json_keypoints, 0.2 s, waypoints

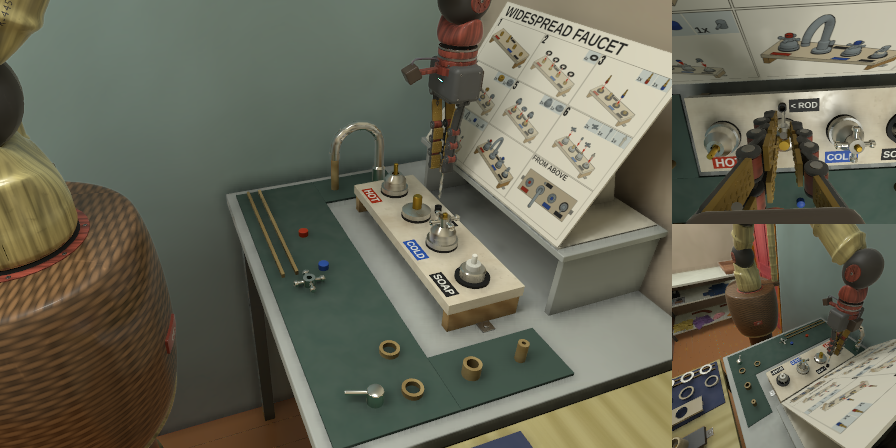R 678 251 164, -1 -1 -100, 23 -97 1, 12. Camera 398 -597 599, 8 83 -55, 100 -10 -1
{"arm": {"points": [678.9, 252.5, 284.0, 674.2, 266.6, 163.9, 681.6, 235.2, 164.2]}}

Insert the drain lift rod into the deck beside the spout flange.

{"arm": {"points": [678.1, 253.8, 274.0, 673.9, 267.3, 154.0, 680.6, 239.1, 154.1]}}
